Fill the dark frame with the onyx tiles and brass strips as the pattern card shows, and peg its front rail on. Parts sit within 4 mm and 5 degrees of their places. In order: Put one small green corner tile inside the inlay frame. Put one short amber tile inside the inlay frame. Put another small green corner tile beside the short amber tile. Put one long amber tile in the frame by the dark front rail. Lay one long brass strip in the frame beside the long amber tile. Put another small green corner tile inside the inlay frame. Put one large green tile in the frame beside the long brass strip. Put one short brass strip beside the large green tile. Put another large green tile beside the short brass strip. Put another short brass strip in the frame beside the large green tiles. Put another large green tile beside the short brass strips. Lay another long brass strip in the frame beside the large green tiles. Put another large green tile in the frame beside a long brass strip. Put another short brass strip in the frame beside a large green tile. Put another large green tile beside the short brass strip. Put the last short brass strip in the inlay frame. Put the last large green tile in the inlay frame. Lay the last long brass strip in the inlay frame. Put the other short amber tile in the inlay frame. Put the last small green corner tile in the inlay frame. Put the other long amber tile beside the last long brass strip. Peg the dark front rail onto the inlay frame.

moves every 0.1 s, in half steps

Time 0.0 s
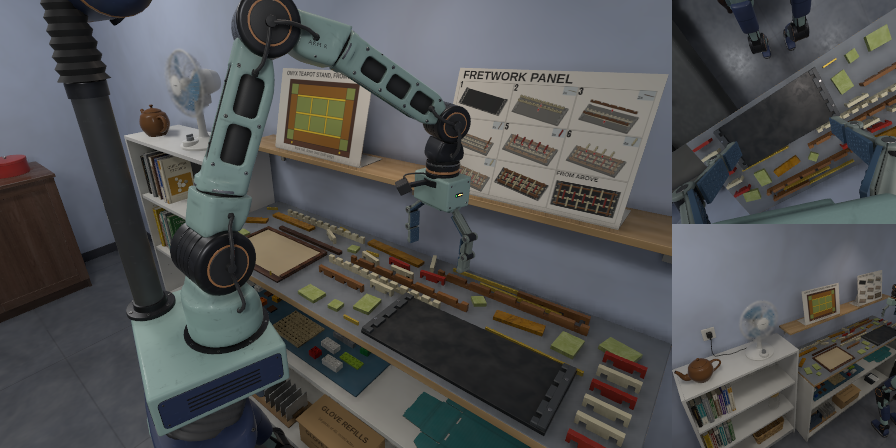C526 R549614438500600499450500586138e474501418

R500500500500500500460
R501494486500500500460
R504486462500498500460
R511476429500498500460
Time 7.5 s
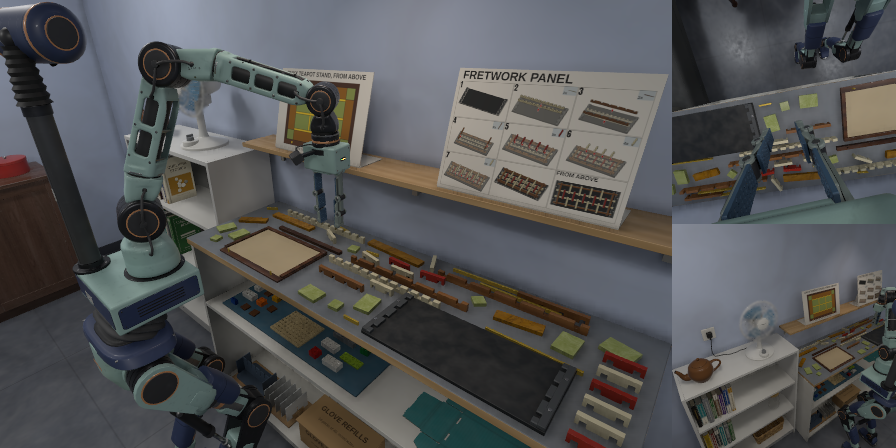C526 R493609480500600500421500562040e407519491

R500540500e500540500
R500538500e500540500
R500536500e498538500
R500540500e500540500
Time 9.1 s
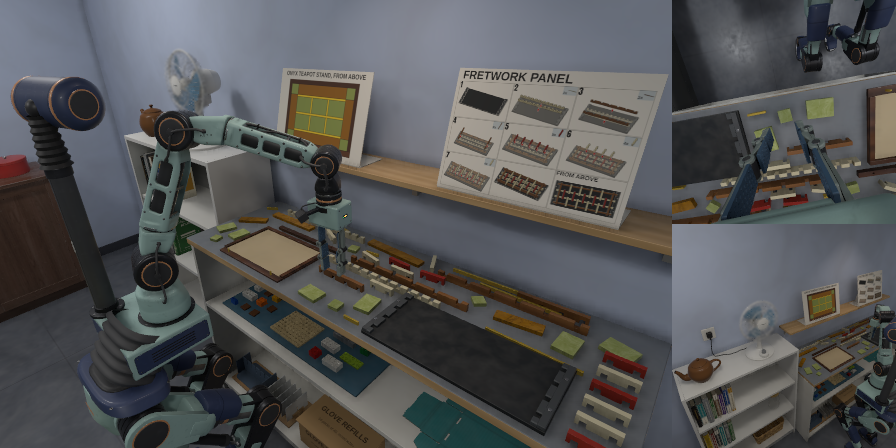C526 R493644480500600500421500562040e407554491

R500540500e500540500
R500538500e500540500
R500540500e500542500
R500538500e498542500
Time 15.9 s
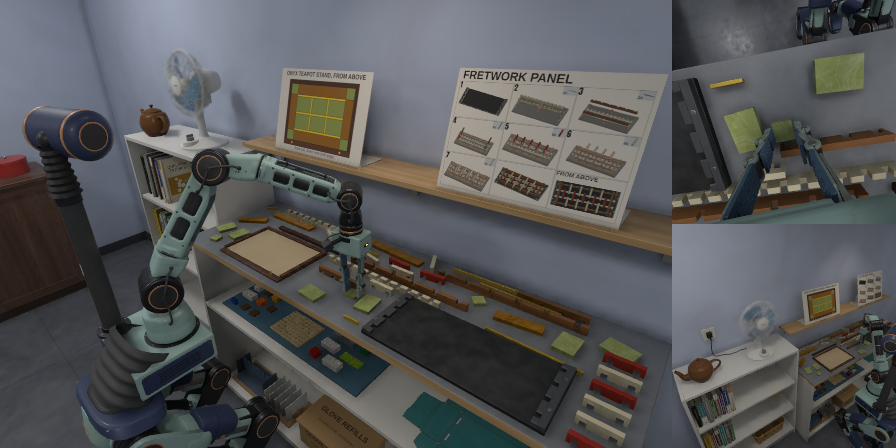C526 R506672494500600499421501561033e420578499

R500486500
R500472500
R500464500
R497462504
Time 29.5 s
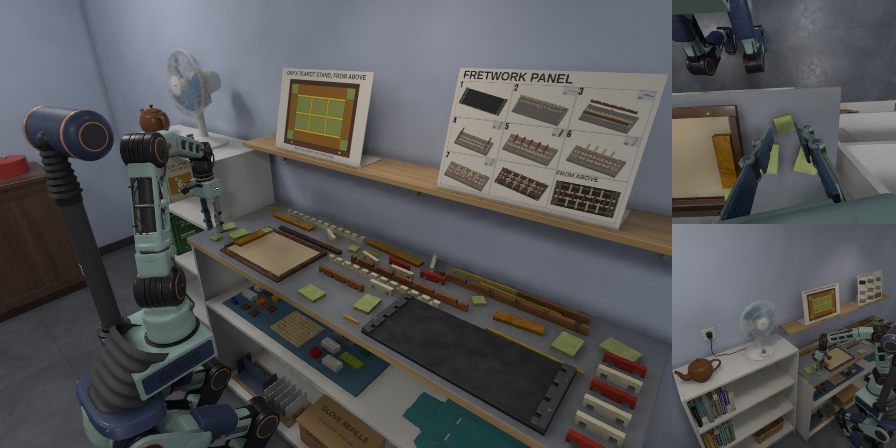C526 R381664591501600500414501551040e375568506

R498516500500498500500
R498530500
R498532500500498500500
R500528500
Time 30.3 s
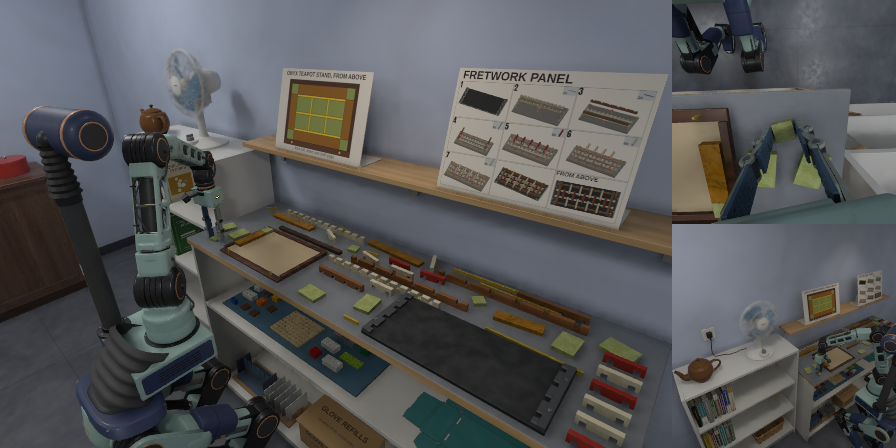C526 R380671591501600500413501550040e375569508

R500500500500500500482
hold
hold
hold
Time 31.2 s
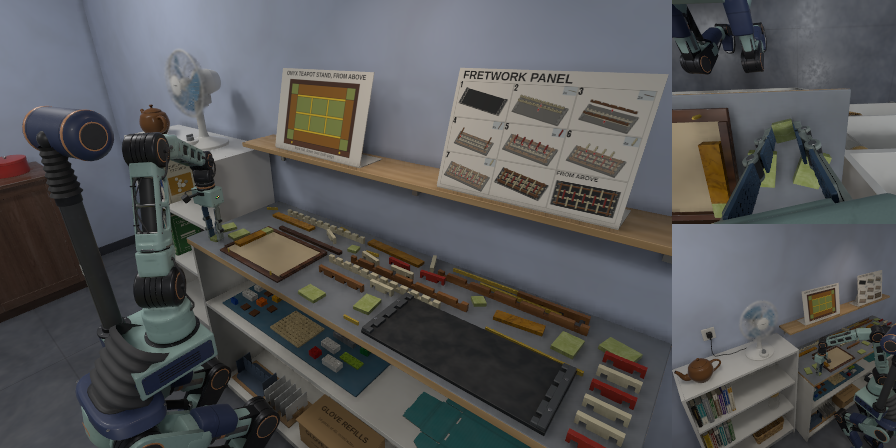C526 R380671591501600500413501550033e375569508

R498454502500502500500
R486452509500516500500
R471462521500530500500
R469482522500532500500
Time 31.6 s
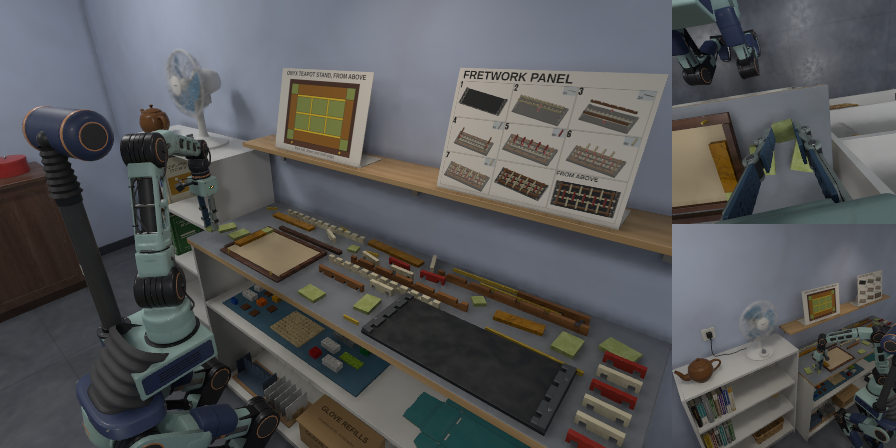C526 R376662594501600500422501562033e374569508

R476496517500526500500
R488502508500514502500
hold
hold
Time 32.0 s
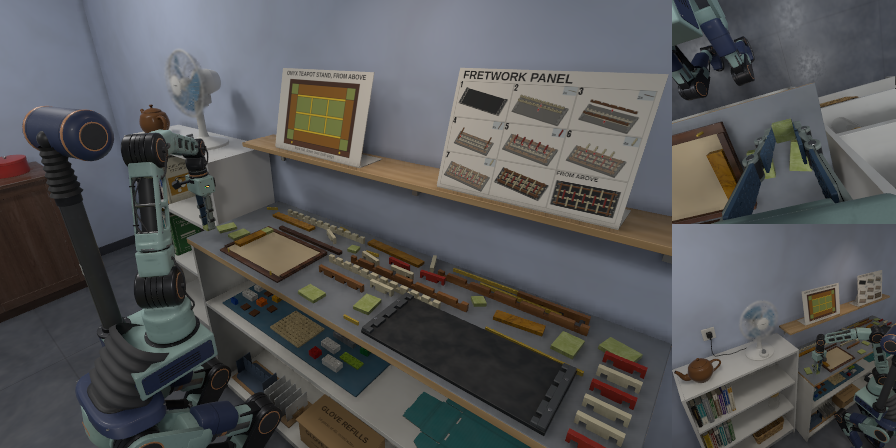C526 R374662596500600500428500569033e374569510

R500500500
hold
B500497500
B500491500
B500484501
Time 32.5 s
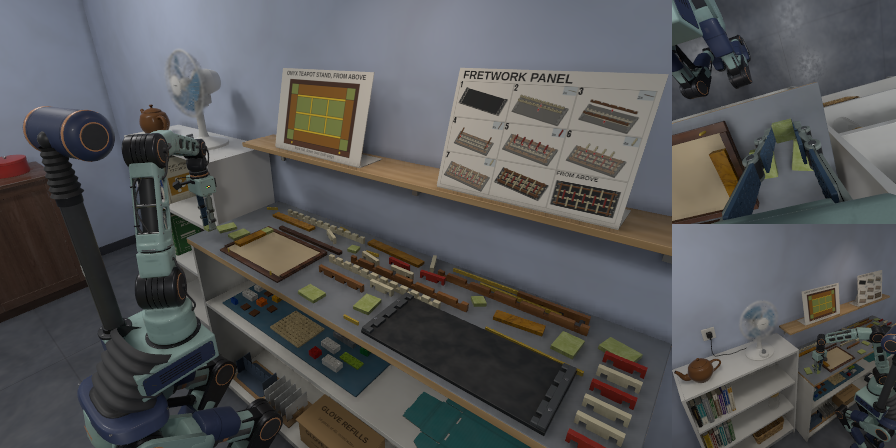C526 R376662594500600500428501569033e375569509

B500478501
B500474501
B500470501
B500467501
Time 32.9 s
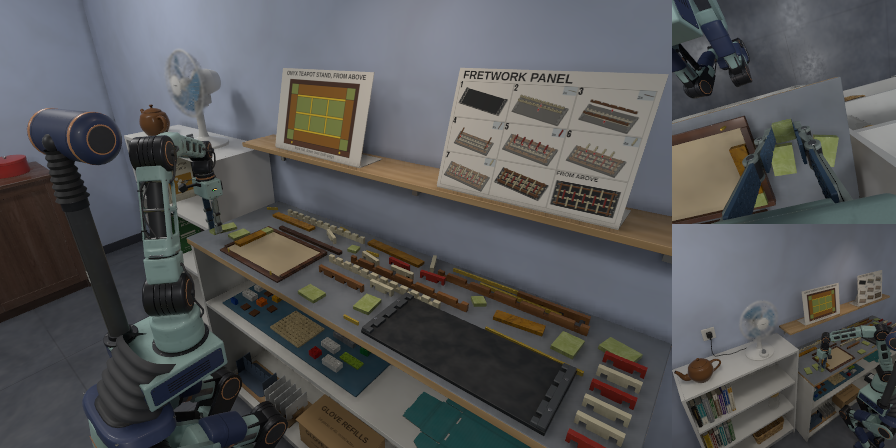C526 R384662586500600500427500569033e383569501

B500466501
B500466501
B500466501
B500469501
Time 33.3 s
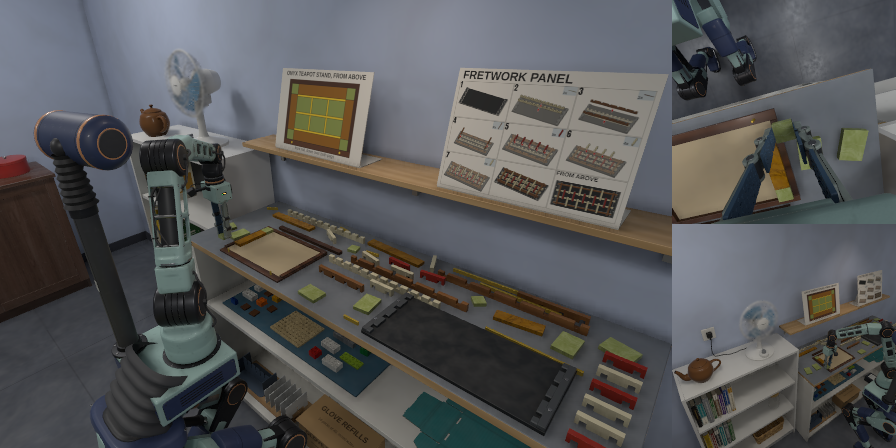C526 R395662576500600500427500568033e394569491

B500473501
B500476501
B500481501
B500488501
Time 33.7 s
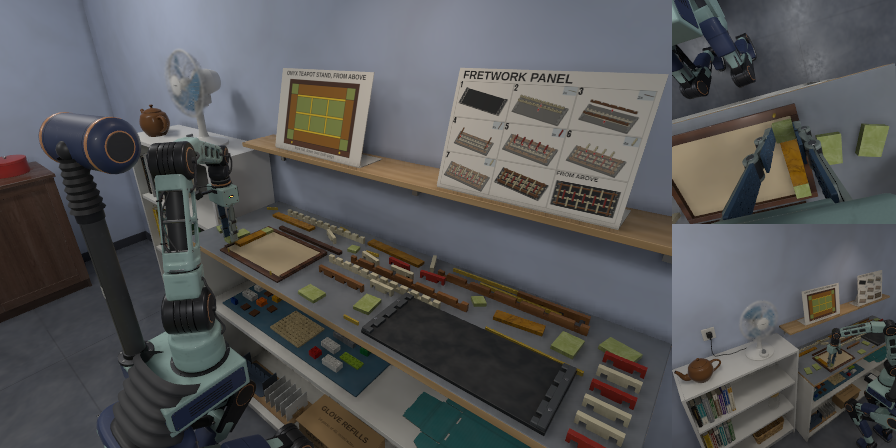C526 R401662569500600500427500568033e401569483

B500494500
hold
hold
hold
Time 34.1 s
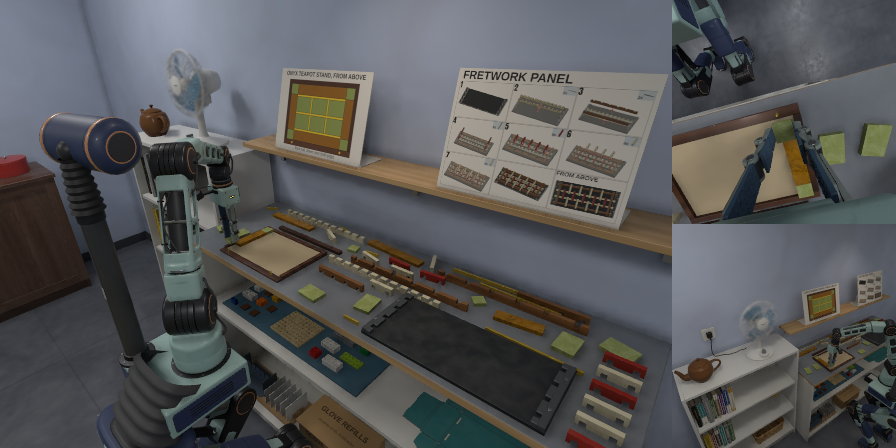C526 R402662569500600500427500568033e402569482

hold
R500502500
R500520500
R500536498
R500532500
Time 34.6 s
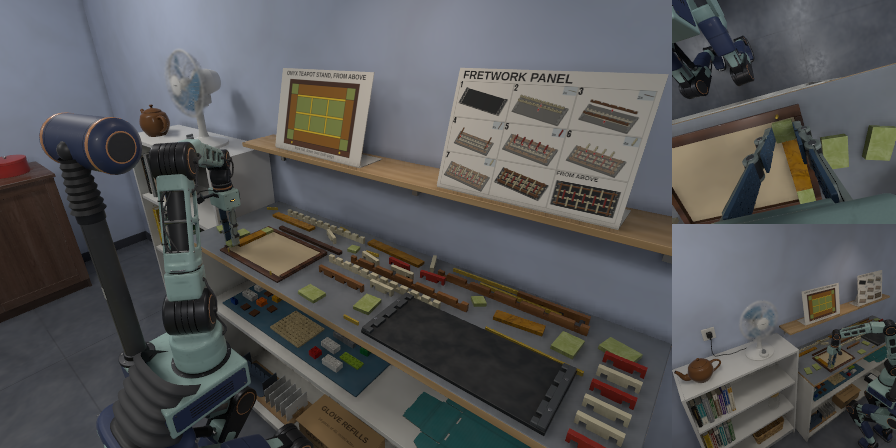C526 R402666568500600500427500568033e402570483

R500518502
R500510508
R500506510
R498504508
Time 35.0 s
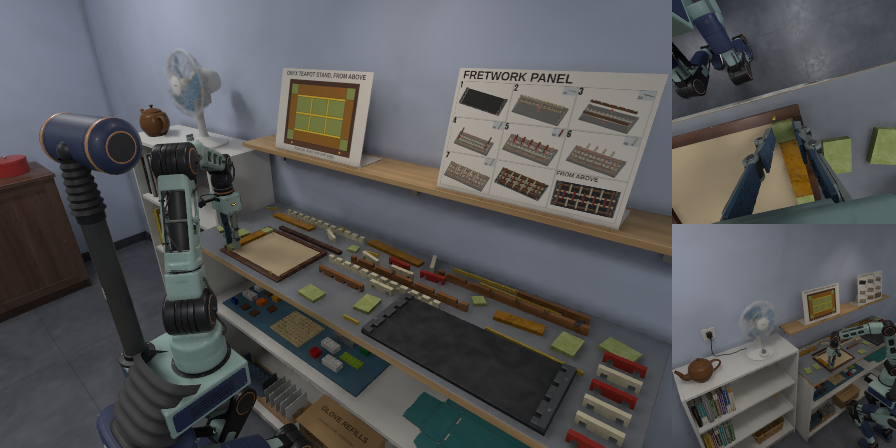C526 R402669570500600500427500568033e402570485

R500502502
hold
hold
R500502500500500500510
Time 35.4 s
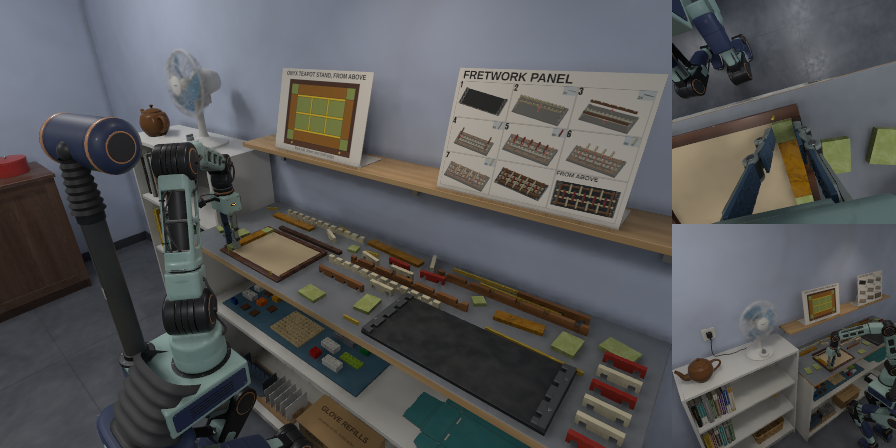C526 R402669570500600500427500568033e402571486

R500502500500500500507
hold
hold
R500492500
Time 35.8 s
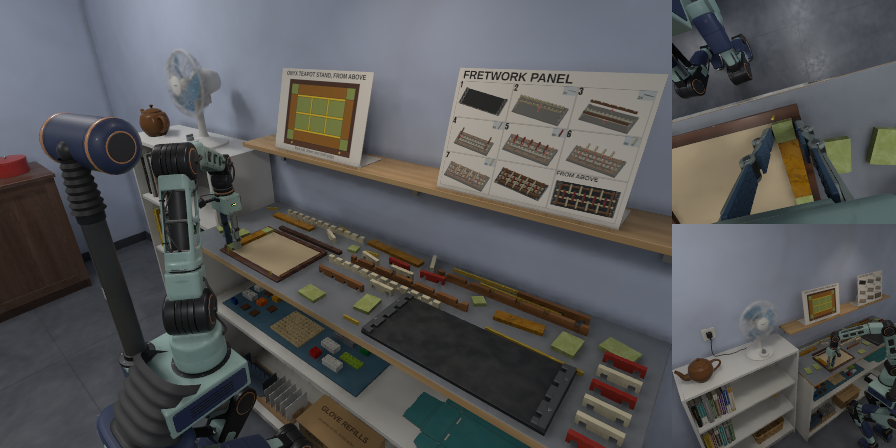C526 R402669570500600500427500568040e402571486

R500480500
R509468508504506503500
R522462521511518506500
R537464536518532514500
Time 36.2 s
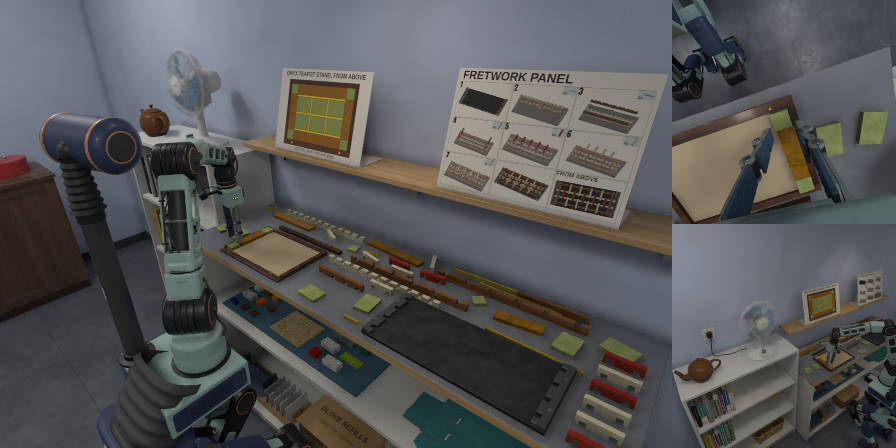C526 R405662573497600505434494575040e403570483

R547472547523542519500
R554480554526546524500
R557486557527548528500
R558494555524546530500
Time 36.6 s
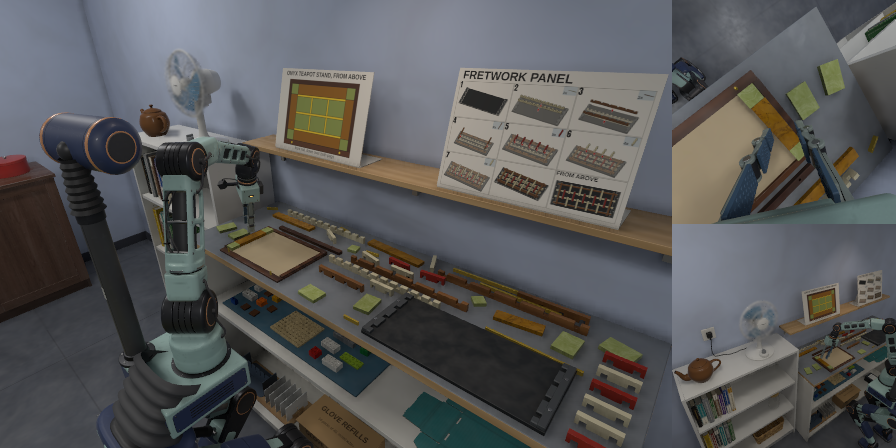C526 R417658585484595527466469589040e408569482

R558496555524546532500
R557496557521546535500
R556496557521544537500
R555498559518542539500
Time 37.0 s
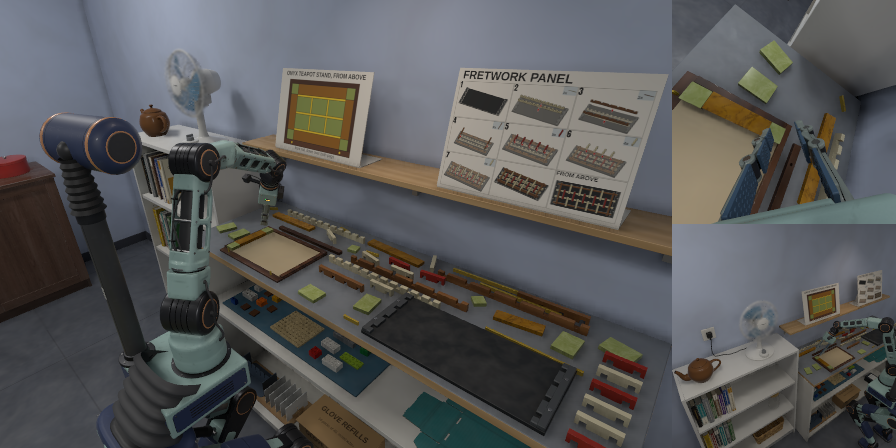C526 R430658597473583548508452587040e413571485

R556498557518538541500
R557502559517536544500
R555504559514534548500
R553512558511530545500
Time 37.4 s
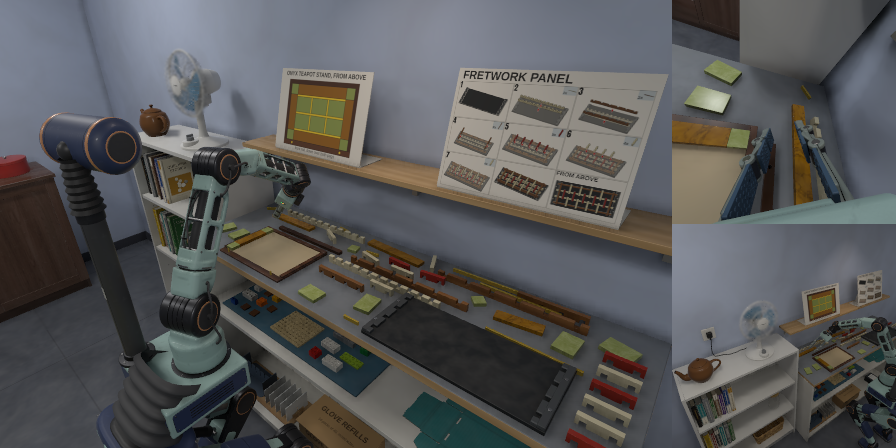C526 R443658610463566565548453574040e423576493

R552522556506522538500
R542524546502514531500
R529520535499508522500
R518510522499504512500
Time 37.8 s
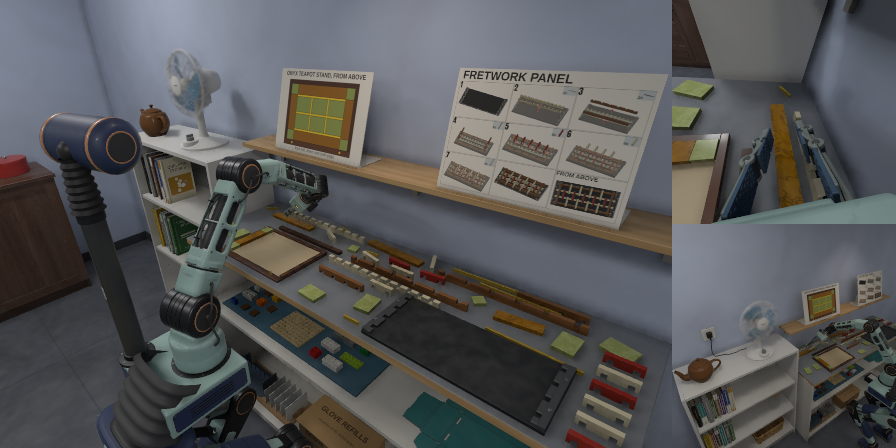C526 R451662618457558569563464569040e434586503

R507504508499502504500
hold
hold
hold
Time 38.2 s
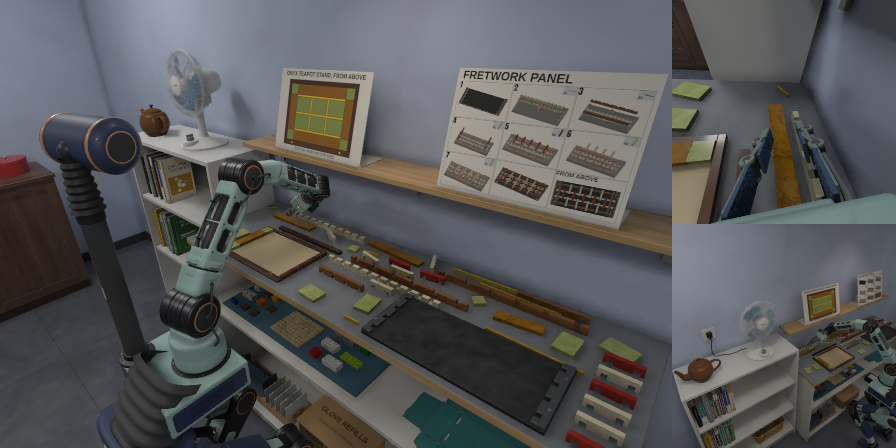C526 R452663619456557570564465569040e435587504

R499516504479500520500
R501532506459500538500
R505542505462500533500
R502532500477500520500
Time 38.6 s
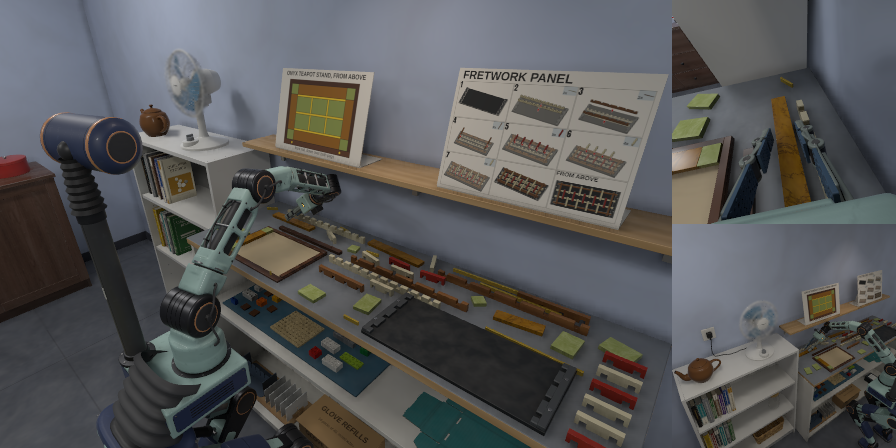C526 R452669620444561556568496573040e440597512

R500522500490500510500
R500514500497500504482
R500506500500500500500
hold
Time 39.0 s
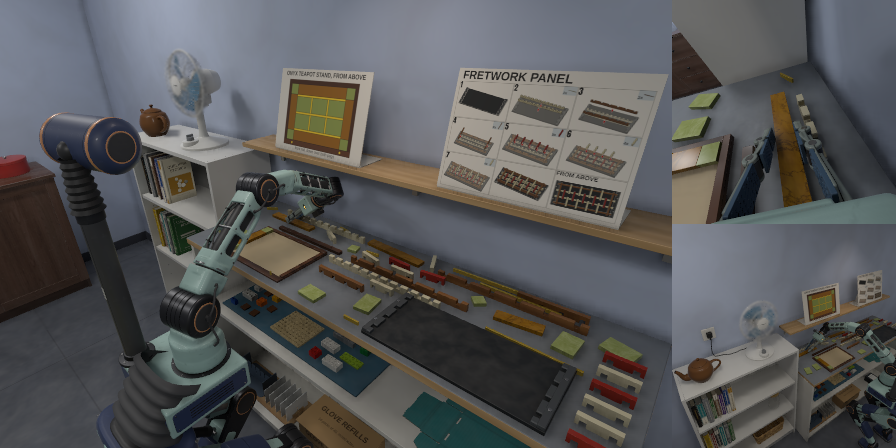C526 R452672620442561554568500573034e442601514

hold
hold
hold
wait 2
R500484500505500495500
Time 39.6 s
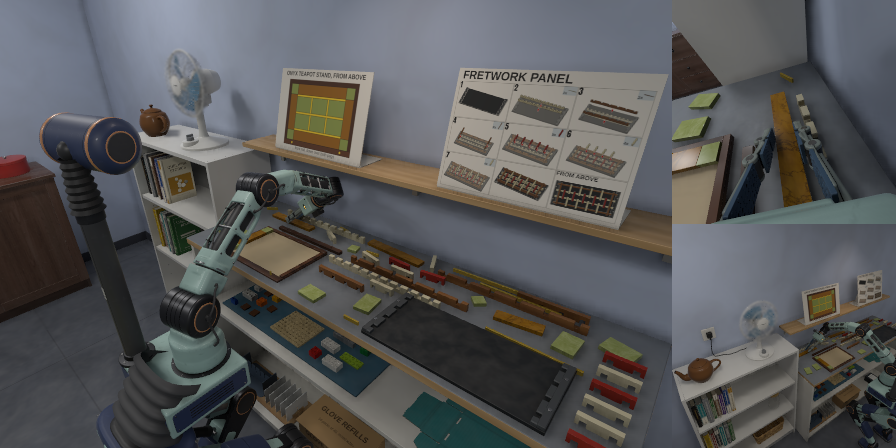C526 R452672620442561554568500573033e442600514

R498468500515500487500
R496454497533500470500e462434457
R494452491545500460500e454420439
R492456461530502474500
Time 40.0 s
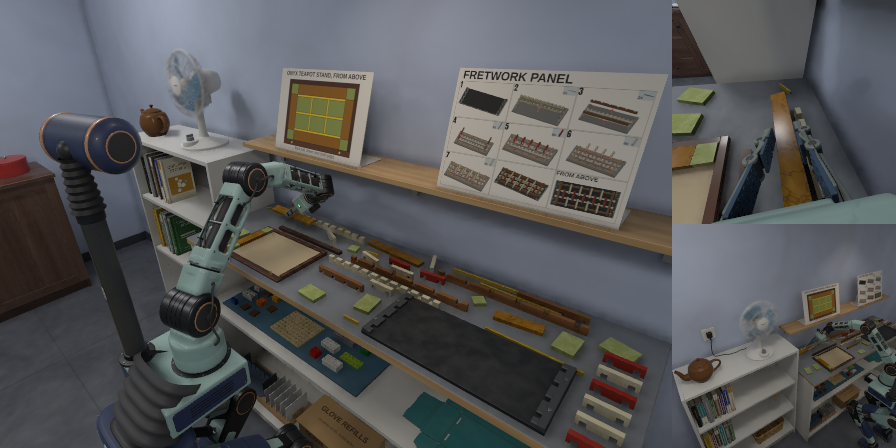C526 R451664619454558568566470569033e435588506

R492466431508502493500
R497476405492500509500
R505486391482498517500
R512498386477496522500
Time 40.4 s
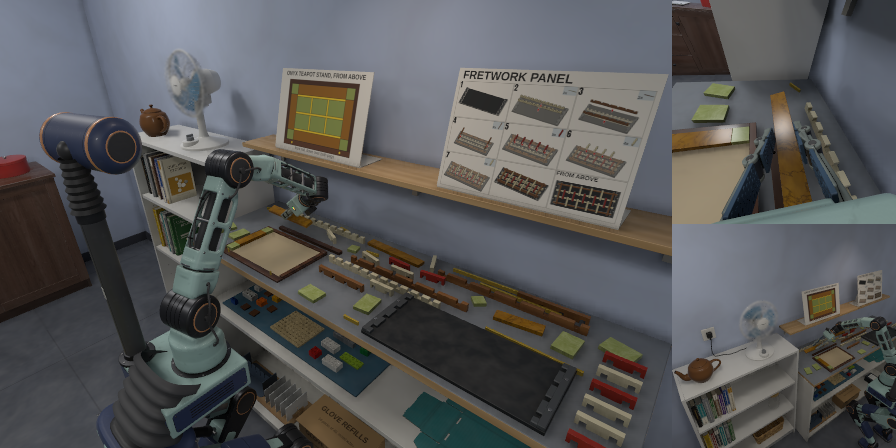C526 R451658600454558568567473569033e431577492

R513510388475496523500
R511520400477496522500
R509522416480498516500
R507522438485498511500
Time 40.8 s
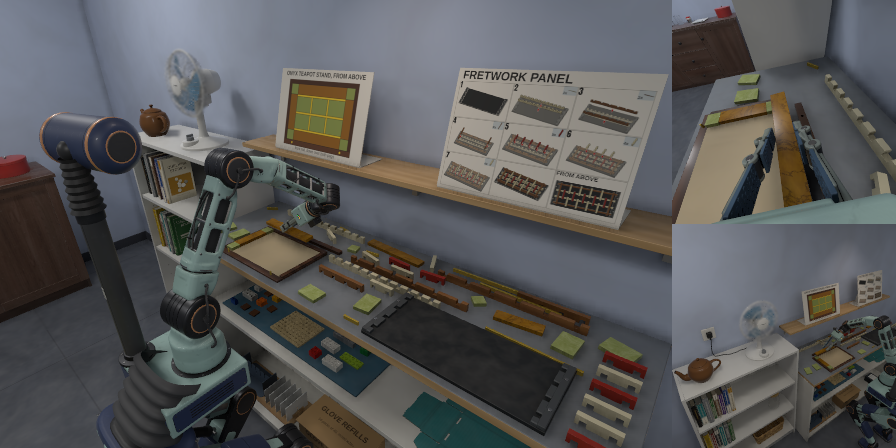C526 R453662578445560558569494572033e433576487

R505514458490498508500
R505508478493498505500
hold
hold
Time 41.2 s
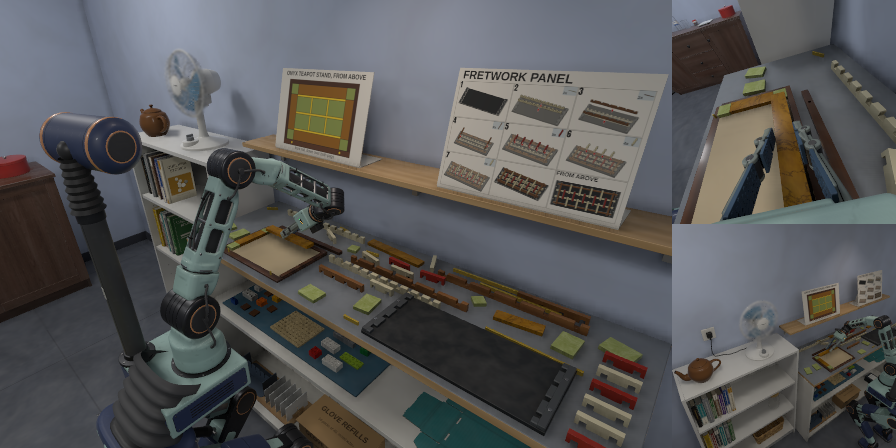C526 R454664572442561554568500573033e434576487

hold
R498510500
R498522498498500500500
R500522500
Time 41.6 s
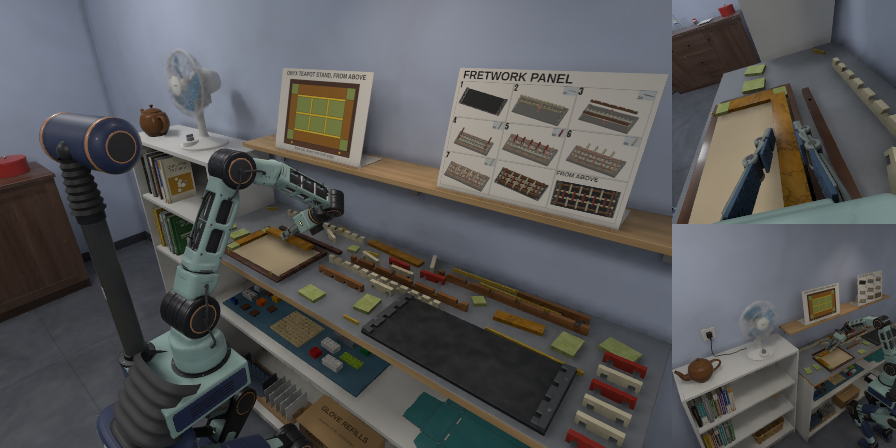C526 R453665572442561554568500573033e435577487

R502514502
R501508506
R500504510
R498502508
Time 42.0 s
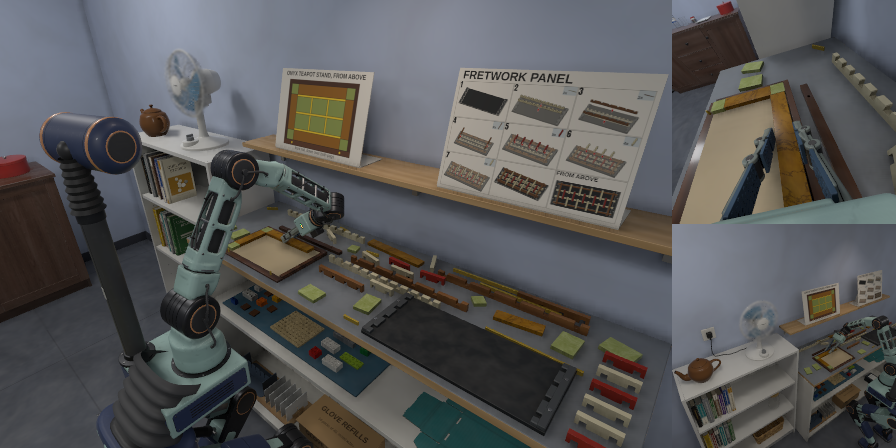C526 R453669574442562553568501573033e436578489

R500502502
hold
hold
R498502500500502500510
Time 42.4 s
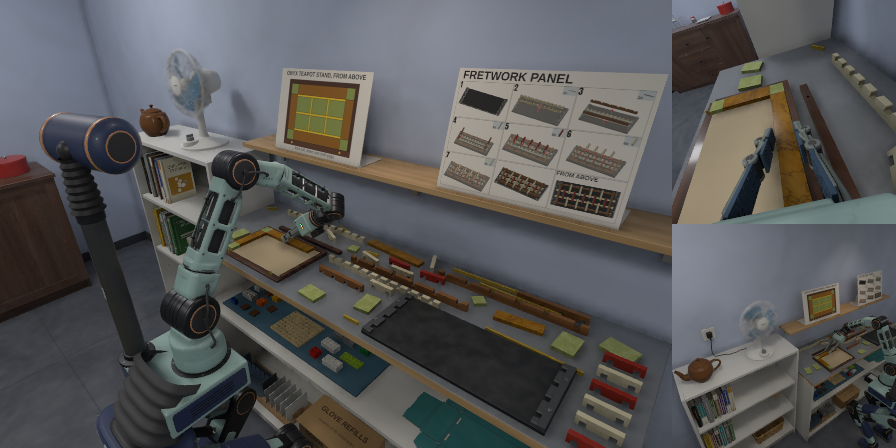C526 R453669574442561553568501573033e436578489

R498502500500502500507
hold
hold
R502498500
R502488500
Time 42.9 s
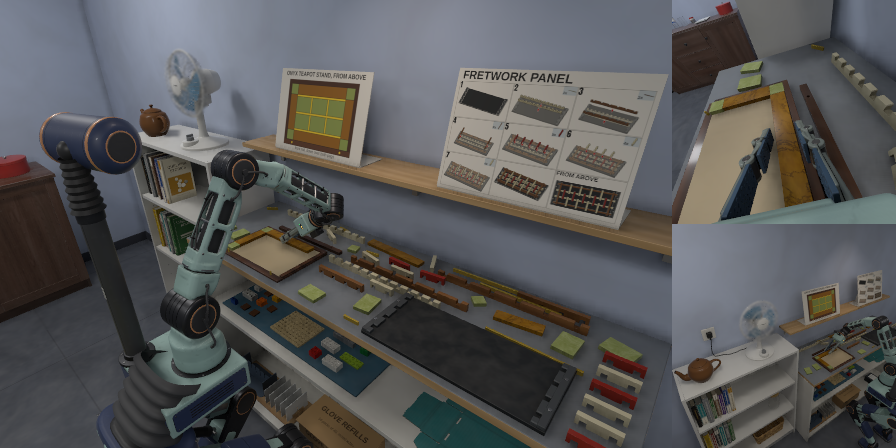C526 R453669574442561554569501573040e435578489

R504476499501498496500
R520468490501492486500
R541466478501486474485
R560466470504478462500
